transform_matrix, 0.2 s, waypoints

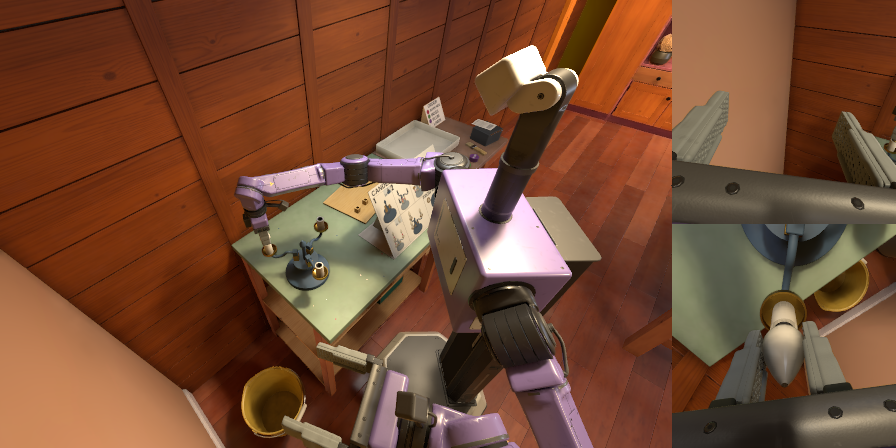R 657 -204 212, -1 0 -100, -33 94 0, 34. L 433 364 546, 94 -34 -7, -35 -93 -13, 94. Base. Camera 380 496 1001, 3 -69 -72, -100 -1 -4
right matrix: -0.945 -0.327 -0.011 0.657 -0.327 0.945 -0.003 -0.204 0.012 0.001 -1.000 0.212; gripper: 0.034
left matrix: 0.020 -0.350 0.936 0.433 -0.148 -0.927 -0.344 0.364 0.989 -0.132 -0.070 0.546; gripper: 0.094
base: 0.000 0.000 0.000

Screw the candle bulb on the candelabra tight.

right matrix: -0.951 -0.308 -0.012 0.657 -0.308 0.951 0.001 -0.204 0.011 0.004 -1.000 0.212; gripper: 0.031
left matrix: 0.020 -0.350 0.937 0.433 -0.148 -0.927 -0.344 0.363 0.989 -0.132 -0.070 0.546
